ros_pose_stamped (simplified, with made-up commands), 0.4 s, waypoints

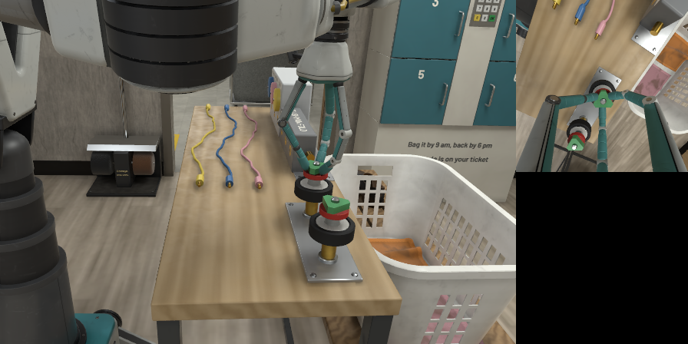R 573 -86 105, 1 0 -100, 100 4 1, 21, tips 0 -14 198, 15 10 198, -15 10 198. Camera 436 -739 379, 6 91 -41, 100 -4 4
pose: {position: {x: 0.5727, y: -0.0864, z: 0.1048}, orientation: {x: 0.694, y: 0.720, z: 0.004, w: 0.002}}
gripper: {position: 0.0207}
thumb: {thumb_x: 0.0000, thumb_y: -0.0140, thumb_z: 0.1977}
index: {index_x: 0.0154, index_y: 0.0104, index_z: 0.1980}
middle: {middle_x: -0.0148, middle_y: 0.0096, middle_z: 0.1984}

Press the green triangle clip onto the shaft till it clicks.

pose: {position: {x: 0.5728, y: -0.0868, z: 0.0824}, orientation: {x: 0.694, y: 0.720, z: 0.001, w: 0.001}}
gripper: {position: 0.0682}
thumb: {thumb_x: 0.0000, thumb_y: 0.0301, thumb_z: 0.1735}
index: {index_x: -0.0387, index_y: -0.0225, index_z: 0.1609}
middle: {middle_x: 0.0401, middle_y: -0.0234, middle_z: 0.1604}
